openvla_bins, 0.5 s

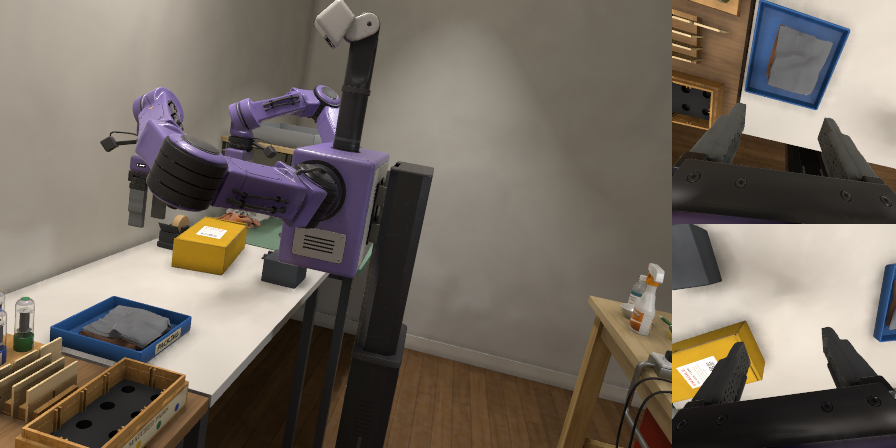R -271 -79 1421, -17 96 21, -16 18 -97, 80. L -377 -15 1066, -17 96 21, 14 -19 97, 80. Base. Camera 554, 17 -96 -22

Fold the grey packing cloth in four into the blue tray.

129 126 133 128 128 128 216 130 127 126 129 126 127 217 128 128 128
